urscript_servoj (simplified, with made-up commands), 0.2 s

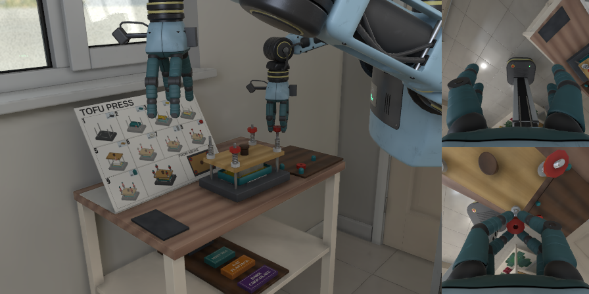R joints 51 112 -59 134 -84 76 -55, 300 -397 170, 0 0 -100, -16 -99 0, 5, tips 19 -10 131, 19 11 131, -19 10 131, -19 -10 131. L joints 118 24 -99 80 -65 97 -34, 495 86 347, 0 0 -100, 0 -100 0, 112, tips 19 66 131, 19 -66 131, -19 -66 131, -19 66 131. Torso joints 689. Base. Camera 335 778 489, 11 -95 -31, -99 -10 -3
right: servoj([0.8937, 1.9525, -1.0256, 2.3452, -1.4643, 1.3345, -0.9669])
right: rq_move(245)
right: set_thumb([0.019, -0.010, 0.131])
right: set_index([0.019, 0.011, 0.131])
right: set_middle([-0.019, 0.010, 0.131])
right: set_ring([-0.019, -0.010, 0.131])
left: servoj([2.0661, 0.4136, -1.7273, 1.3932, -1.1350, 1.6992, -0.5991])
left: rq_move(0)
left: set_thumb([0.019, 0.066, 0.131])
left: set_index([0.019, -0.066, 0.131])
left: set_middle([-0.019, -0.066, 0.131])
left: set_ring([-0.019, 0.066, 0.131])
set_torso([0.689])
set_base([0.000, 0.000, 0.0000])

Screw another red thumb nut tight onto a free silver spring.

right: servoj([0.8716, 1.9436, -1.0542, 2.3459, -1.5006, 1.2954, -0.9574])
right: rq_move(255)
right: set_thumb([0.018, -0.006, 0.130])
right: set_index([0.019, 0.005, 0.129])
right: set_middle([-0.019, 0.005, 0.129])
right: set_ring([-0.019, -0.006, 0.129])
set_base([0.000, 0.000, -0.0002])
